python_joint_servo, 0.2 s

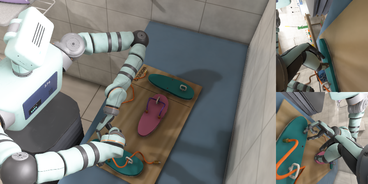R joints 124 45 -111 99 -28 43 51, 473 42 900, 29 35 -89, -79 62 -2, 11, tips 12 23 105, 13 56 105, 5 37 62. L joints 73 69 -77 137 53 -25 -31, 409 36 836, 65 -41 -64, 53 84 0, 9, tips 13 -24 104, 13 -54 105, 5 -36 63. Torso joints 152. Base. Camera 768 -414 1874, -29 56 -78, 87 49 3
right.servo_j([2.168, 0.786, -1.929, 1.727, -0.492, 0.758, 0.885])
right.gripper.move(0.011)
right.move_thumb(0.012, 0.023, 0.105)
right.move_index(0.013, 0.056, 0.105)
right.move_middle(0.005, 0.037, 0.062)
left.servo_j([1.274, 1.199, -1.345, 2.386, 0.927, -0.433, -0.542])
left.gripper.move(0.009)
left.move_thumb(0.013, -0.024, 0.104)
left.move_index(0.013, -0.054, 0.105)
left.move_middle(0.005, -0.036, 0.063)
torso.move(0.152)
base.move(0.000, 0.000, 0.000)

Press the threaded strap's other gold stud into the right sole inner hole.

right.servo_j([2.194, 0.755, -1.957, 1.680, -0.445, 0.776, 1.002])
right.move_thumb(0.013, 0.023, 0.105)
right.move_index(0.014, 0.056, 0.104)
right.move_middle(0.005, 0.036, 0.063)
left.servo_j([1.274, 1.198, -1.345, 2.385, 0.927, -0.434, -0.542])
left.move_index(0.013, -0.054, 0.106)
left.move_middle(0.005, -0.036, 0.062)
